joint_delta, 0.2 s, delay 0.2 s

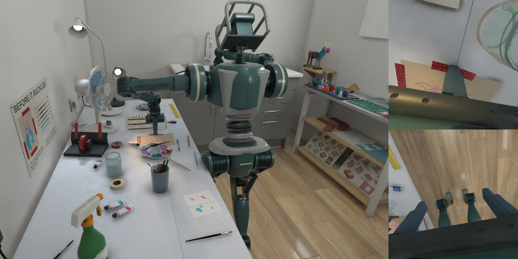R joints 98 20 -85 87 -83 98 -113, 477 -53 266, 0 0 -100, 0 -100 0, 110. L joints 68 84 -100 117 74 -66 35, 304 387 13, -7 1 -100, -3 -100 0, 0. Torso joints 350. Base. Camera -1113 500 685, 88 -22 -42, -23 -97 3

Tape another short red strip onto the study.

R500499500498501501499500 L485521498552436544552501 B500500500
